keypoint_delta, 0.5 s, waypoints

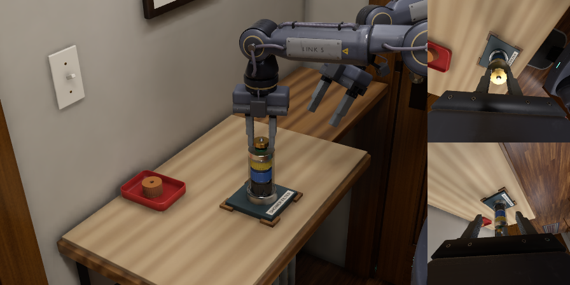R 217 573 1109, -49 84 -24, 44 0 -90, 72. L 74 595 1039, 0 100 0, 98 0 -22, 33. Camera 1627, -2 50 87, 100 5 0

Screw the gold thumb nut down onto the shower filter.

R500500500 L501500499458499466540500536
